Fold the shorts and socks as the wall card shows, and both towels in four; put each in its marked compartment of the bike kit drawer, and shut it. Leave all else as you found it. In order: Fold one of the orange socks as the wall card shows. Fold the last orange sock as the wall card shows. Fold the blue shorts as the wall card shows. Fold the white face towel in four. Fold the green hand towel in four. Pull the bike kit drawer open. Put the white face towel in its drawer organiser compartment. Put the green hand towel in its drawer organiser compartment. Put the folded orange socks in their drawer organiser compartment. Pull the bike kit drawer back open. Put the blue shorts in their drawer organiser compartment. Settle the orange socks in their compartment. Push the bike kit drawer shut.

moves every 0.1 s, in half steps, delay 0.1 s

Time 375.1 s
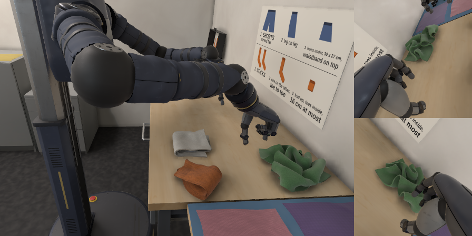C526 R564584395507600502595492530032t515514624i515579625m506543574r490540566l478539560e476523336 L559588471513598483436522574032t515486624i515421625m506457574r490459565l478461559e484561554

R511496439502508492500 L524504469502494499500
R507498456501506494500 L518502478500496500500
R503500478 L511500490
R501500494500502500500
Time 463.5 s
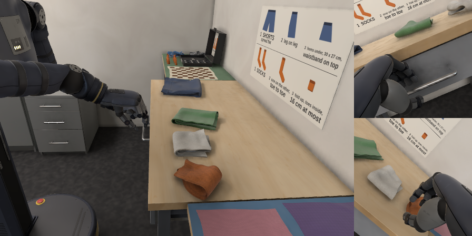C526 R476580408533594511589466530012t515528624i515566626m507543574r490540566l478539560e402522326 L463638503546584470411546491028t515475624i521432626m504431625r487431622l473429609e345592542

L512524492
L509516494
L505508497
hold
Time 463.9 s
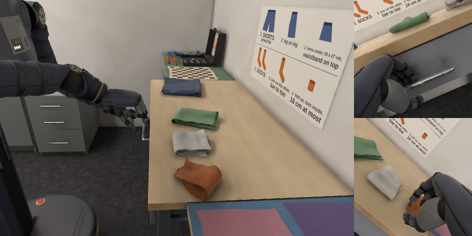C526 R476580408533594511589466530012t515528624i515566626m507543574r490540566l478539560e402522326 L466642502546584470412546491028t515475624i521432626m504432625r487431622l473429609e348594538

L502502500
hold
Lt500495500i500506499m500504500r500504500l500504500
Li500507500r500505500l500505500
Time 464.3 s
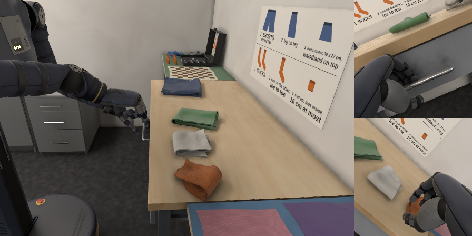C526 R476580408533594511589466530012t515528624i515566626m507543574r490540566l478539560e402522326 L466642502547583470412546491026t515474624i521433626m504433625r487432622l473430609e348594537

Lt500495500m500505500r500505500l500505500
Lt500495500i500505500m500505500r500505500l500505500
Lt500496500i500506500m500505500r500505500l500505500
Lt500496500i500506500m500505500r500505500l500506500
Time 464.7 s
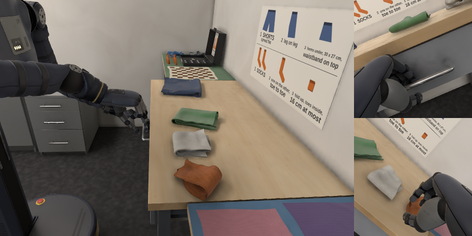C526 R476580408533594511589466530012t515528624i515566626m507543574r490540566l478539560e402522326 L466643502546584470411546491014t515468624i521440626m504439625r487437622l472436609e348594537

Lt500496500i500506500m500505500r500505500l500506500
Lt500495500i500501499m500505500r500505500l500506500
Lt500495500m500505500r500505500l500506500
Lt500495500m500505500r500506500
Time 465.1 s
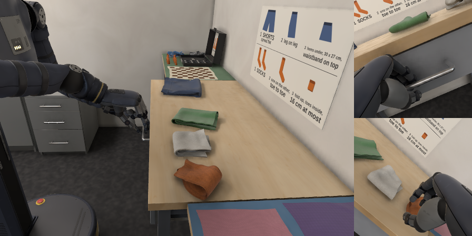C526 R476580408533594511589466530012t515528624i515566626m507543574r490540566l478539560e402522326 L466642502546584470411546491004t515463625i521443626m504445625r487444622l472443610e349594537

Lt500495500m500504500
Lt500498499i500502499m500500499r500504500
Lt501490496i500507498m500501499l501502499
Lt502481491i499512496m500504497
Lt503476488i499515494m501506497l501502499
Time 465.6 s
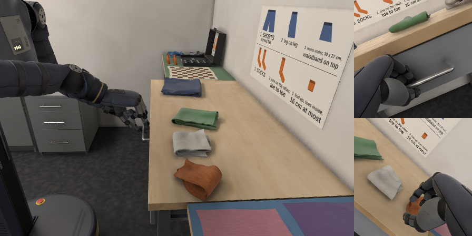C526 R476580408533594511589466530012t515528624i515566626m507543574r490540566l478539560e402522326 L466643502546584470411545491000t516457623i521444625m504448625r487450622l472446610e349594538

hold
L490496500i500516493m501505497r500501500
L478496499m500505498l500501500
L464496497
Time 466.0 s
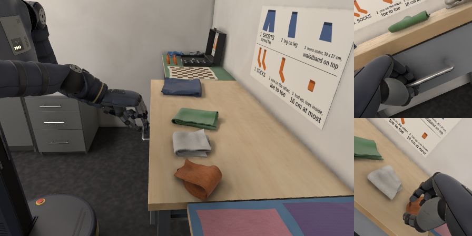C526 R476580408532594511589466530012t515528624i515566626m507543574r490540566l478539560e402522326 L466643502546584470411545491000t516453622i521444625m505450624r487450622l472447609e348594538

L454494495
L451494492t501480490i496516493l500502499
L451494492
L450494494
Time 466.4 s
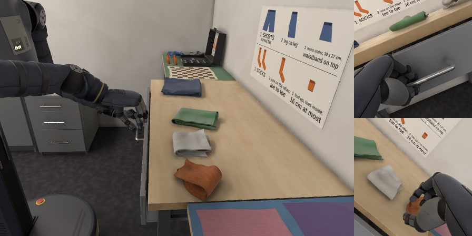C526 R476580408532594511589466530012t515528624i515566626m507543574r490540566l478539560e402522326 L458643501546584471411545491000t517453622i523445625m504453623r487451622l472447609e340594537

L450494494
L450494494
L452494494l502502500
L452494494
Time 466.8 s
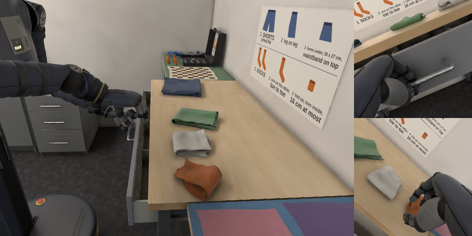C526 R477580408532594511589466530012t515528624i515566626m507543574r490540566l478539560e402522326 L448643500546584470411545491000t516453622i521444625m504453623r487451622l472447609e331593535

L450494494
L450494494
L450494494
L450494494
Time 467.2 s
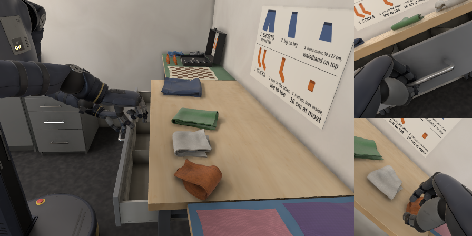C526 R477580408532594511589466530012t515528624i515566626m507543574r490540566l478539560e402522326 L438643499546584470411545491000t516453622i521445625m504453623r487451622l472446610e321590533

L450494494
L452494494
L452494494
L450494494
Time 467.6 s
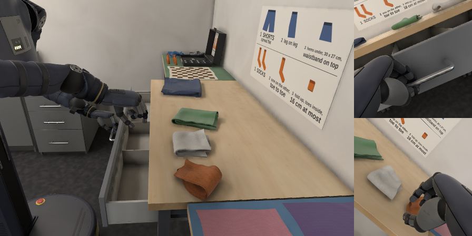C526 R476580408532594511589466530012t515528624i515566626m507543574r490540566l478539560e402522326 L428643498546584470411545491000t516453622i521445625m504453623r487451622l472446610e312587530

L450494494t502481491i498517493l503503499
L450494494
L452494494
L456494495
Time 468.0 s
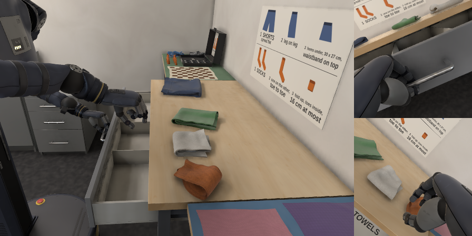C526 R476580408532594511589466530012t515528624i515566626m507543574r490540566l478539560e402522326 L418643497546584470411545491000t516453622i518444625m504453623r487451622l472446610e304582527

L460494496i503516493r500501500l502502499
L468496497
L476494497m500503498l501502499
L487494495
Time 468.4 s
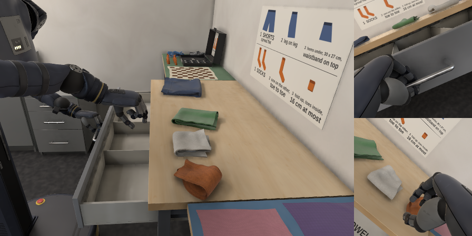C526 R476580408532594511589466530012t515528624i515566626m507543574r490540566l478539560e402522326 L410643496546584470411545491000t516453622i522445625m504453623r487452622l474447609e298578525

Li497516493
Lt502480490
hold
L496492497
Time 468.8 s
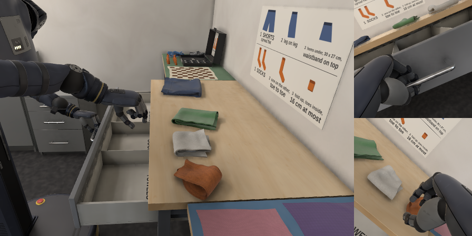C526 R476580408532594511589466530012t515528624i515566626m507543574r490540566l478539560e402522326 L409643496546584471411545491000t517453622i524445625m504454622r487452622l474447609e297578524

L493492496i496517492l501501499
L485492495
L477492493
L469492492t503480490i492518491l500499500
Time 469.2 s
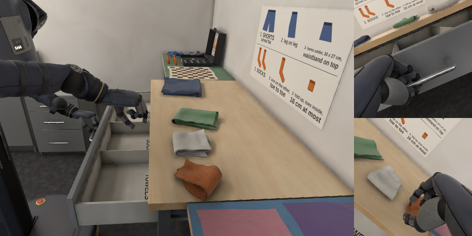C526 R477580408532594511589466530012t515528624i515566626m507543574r490540566l478539560e402522326 L407643496546584471411545491000t517453622i528447625m504454622r487452622l475448608e296577523

L467492491t504479489l498498501
L467490491
L469492494t506480490l498498501
L469492494l499500500
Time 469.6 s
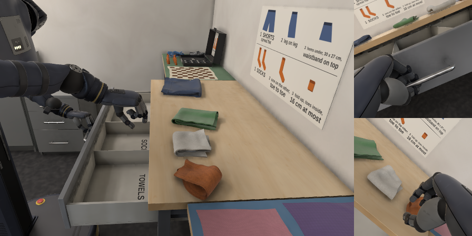C526 R476580408532594511589466530012t515528624i515566626m507543574r490540566l478539560e402522326 L401643495546584471411545491000t516453622i524446625m504454622r487452622l473446609e292573521

L469492494
L467492493
L467492493
L469492494t508480490e479476481
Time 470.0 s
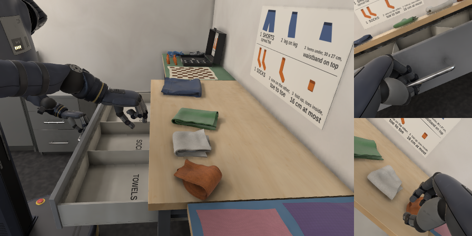C526 R476580408532594511589466530012t515528624i515566626m507543574r490540566l478539560e402522326 L395643494546584471411545491000t516453622i524446625m504454622r487452622l472446609e288570519

L469492494e481476482
L467492493
L467492493
L469492494t509480490i496520491
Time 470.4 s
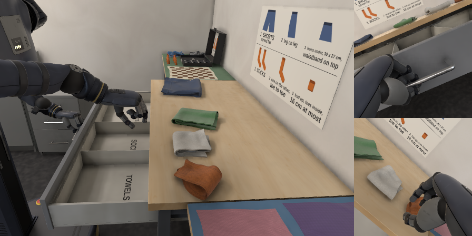C526 R476580408532594511589466530012t515528624i515566626m507543574r490540566l478539560e402522326 L388643494546584471411545491000t517453622i524446625m504454622r487452622l472446609e285565516

L471492494
L473492494500500500500
L478492496t503478488i501516493l501501500
L484494499
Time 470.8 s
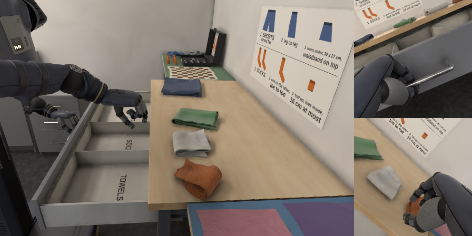C526 R476580408532594511589466530012t515528624i515566626m507543574r490540566l478539560e402522326 L383643493545584471411545491000t516453622i518445625m504454622r487452622l472446609e282562514

L490494498i500516493
Ll500501500
hold
L498492500
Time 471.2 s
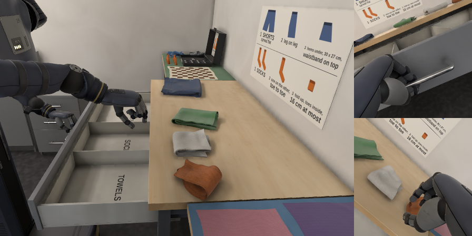C526 R476580408533594511589466530012t515528624i515566626m507543574r490540566l478539560e402522326 L381643493545584471411545491000t515452622i520445625m504454622r487452622l472446609e281561513

Lt504479489
L496492499l501502499
L492492498
L484492499i500517493
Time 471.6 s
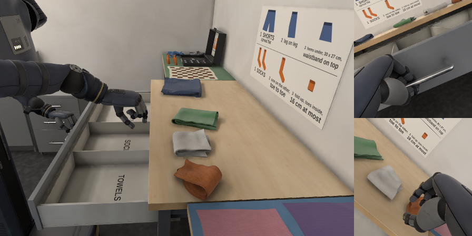C526 R476580408532594511589466530012t515528624i515566626m507543574r490540566l478539560e402522326 L381643493545584470411545491000t515452622i519445625m504454622r487452622l472446609e281561513

L480492498l501501500
L478492497
L480492498
L480492498i501518492
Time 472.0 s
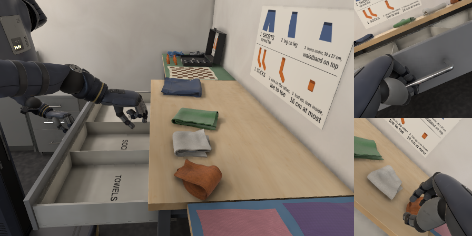C526 R476580408533594511589466530012t515528624i515566626m507543574r490540566l478539560e402522326 L378643492545584470411545491000t515452622i519444626m504454622r487452622l472446609e280559512

L482492498
L486492499
L490492498i498516493
Li498516493
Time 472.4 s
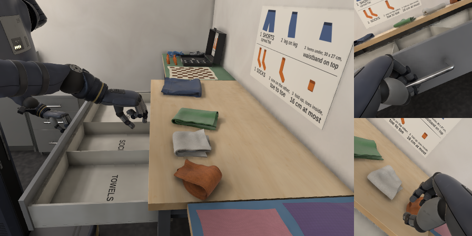C526 R476580408533594511589466530012t515528624i515566626m507543574r490540566l478539560e402522326 L375643492545584471411545491000t516452622i522445625m504454622r487452622l472446609e279557511

L496492499
L496492499
hold
Lt502484493i499513495
Lt501495498i499504499m500501500l500501500
Lt500501500i500499500m500499500r500499500l500499500
Lt500502500i500498500m500497500r500497500l500498500
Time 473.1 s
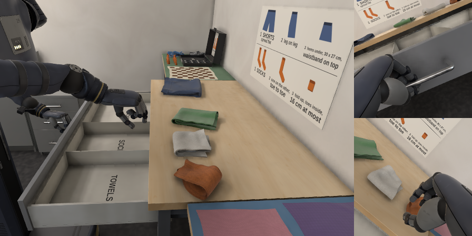C526 R476580408533594511589466530012t515528624i515566626m507543574r490540566l478539560e402522326 L375643492545584471411545491000t516453622i522444626m504454622r487452622l472446609e279556511

Lt500503499i500497499m500496500r500496500l500498500
Lt500503500i500497500m500495501r500495500l500497500
Lt499515501i500489499m500488502r500486500l500488500
Lt499519502i499490500m500481503l500489500
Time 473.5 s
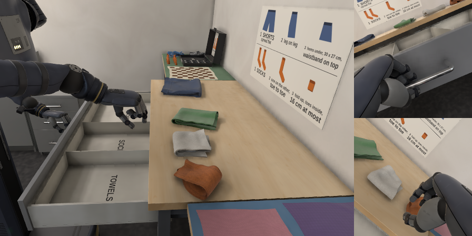C526 R476580408533594511589466530012t515528624i515566626m507543574r490540566l478539560e402522326 L374642492546584470411545491000t516457622i522441625m504451622r487448622l472444609e278556511

Lt499515501i499495500m500485502r501492499l500493500
Lt500506501r500494500l501495500
hold
hold
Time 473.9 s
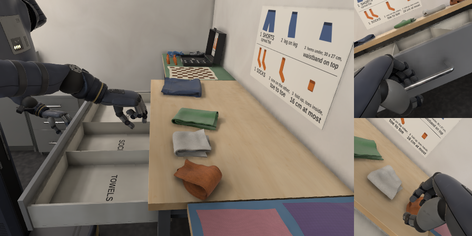C526 R476580408533594511589466530012t515528624i515566626m507543574r490540566l478539560e402522326 L374642492546584470411545491026t515474624i521433626m504434625r488436621l472433609e278556511

L497494504
L493488505m500499501
L495482505500500498500e493486523
L497478505501500496500e497490563
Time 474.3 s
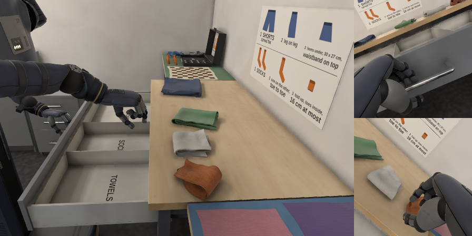C526 R476580408533594511589466530012t515528624i515566626m507543574r490540566l478539560e402522326 L374641492546584470411545491026t515474625i521433626m504433625r487433622l473430609e277554511

L491484506500500500500m500501500e503488593
L487484505e513488607
L486480507e521486606
L486480509e525486595
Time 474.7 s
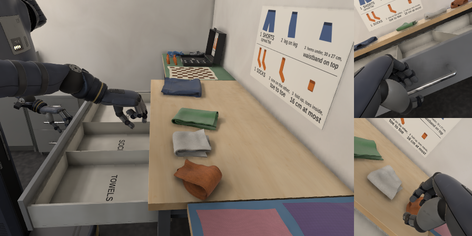C526 R476580408533594511589466530012t515528624i515566626m507543574r490540566l478539560e402522326 L372636494546584470412546491025t515474625i521433626m504433626r487433622l473430609e280551535

L485474511e530482592
L481468512e537478596
L485476511500500502500e531482568
L494490507e515492528
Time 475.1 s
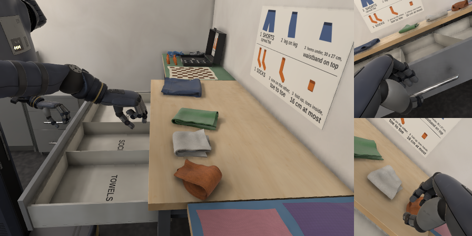C526 R476580408533594511589466530012t515528624i515566626m507543574r490540566l478539560e402522326 L368630496546584471411546491025t515474625i521433626m504433626r487433622l473430609e286547553

hold
hold
R505502505t500494500i500506500 L500486510500506502500e521486539
R511504515500502502500t500489500i500511500 L501470527501512504500e552470584
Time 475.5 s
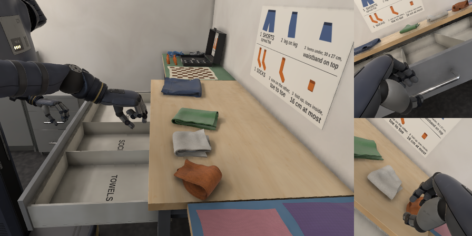C526 R476580408533594511589466530012t515528624i515566626m507543574r490540566l478539560e402522326 L368630496546584471411545491025t515474625i521433626m504433626r487433622l473430609e287547554

R520506522500506502500 L503454544501516506500e593452621
R525508528500506502500 L506446552500520508500e631436635
R527510528500506502500 L507444553500524510500e658424625
R525510526500508502500 L510444549500526510500e673418599
